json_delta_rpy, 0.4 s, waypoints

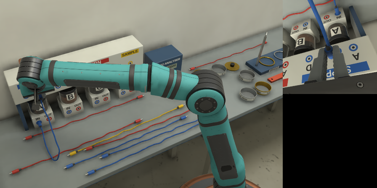R 492 669 257, 50 1 -87, -2 100 -1, 12. Camera -466 633 1056, 69 -27 -67, -36 -93 1

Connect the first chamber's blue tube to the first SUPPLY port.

{"arm": {"position": {"x": 27.9, "y": 48.8, "z": -38.3}, "rotation": {"roll": 0.4, "pitch": -0.2, "yaw": 5.8}, "grip": 0.00}}
